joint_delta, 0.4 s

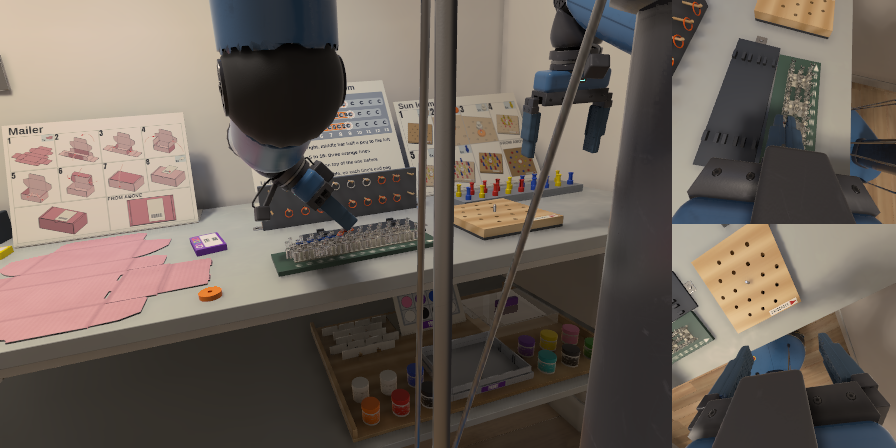R joints -5 -2 119 -1 -109 5, 434 -187 163, 14 0 -99, 0 -100 0, 94. L joints 19 -4 91 42 -89 -92, 439 183 59, 21 -64 -74, -95 -32 0, 5. Torso joints 755. Base. Camera -223 172 250, 96 4 -28, 2 -100 -8

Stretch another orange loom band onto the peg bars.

L500498524499483514503 B500500500
